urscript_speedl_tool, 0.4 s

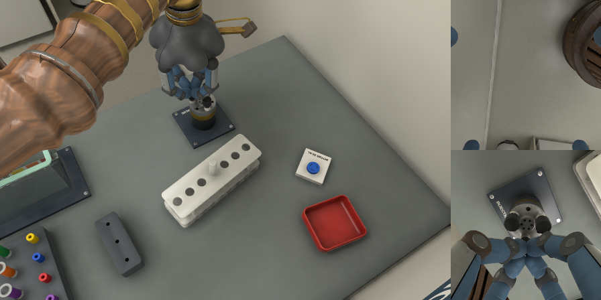R -58 564 475, 0 100 0, -63 0 -78, 3, tips 0 -11 175, 12 1 176, -1 12 175, -13 -1 175. L -165 578 963, 0 100 0, -6 0 -100, 195, tips 0 110 179, 110 0 179, 0 -110 179, -110 0 179. Base. Camera 688, 2 86 50, 100 -2 0

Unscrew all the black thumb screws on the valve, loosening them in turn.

speedl(in_tool([0.000, 0.001, -0.012, 0.00, 0.00, -0.07]), a=5) # right
rq_move(255) # right
set_thumb([0.000, -0.002, 0.002]) # right
set_index([0.001, -0.002, 0.003]) # right
set_middle([0.002, 0.002, 0.003]) # right
set_ring([-0.003, 0.000, 0.003]) # right
speedl(in_tool([0.000, 0.000, 0.000, 0.00, 0.00, 0.00]), a=5) # left
rq_move(0) # left
set_thumb([0.000, 0.000, 0.000]) # left
set_index([0.000, 0.000, 0.000]) # left
set_middle([0.000, 0.000, 0.000]) # left
set_ring([0.000, 0.000, 0.000]) # left
set_base([0.000, 0.000, 0.000])
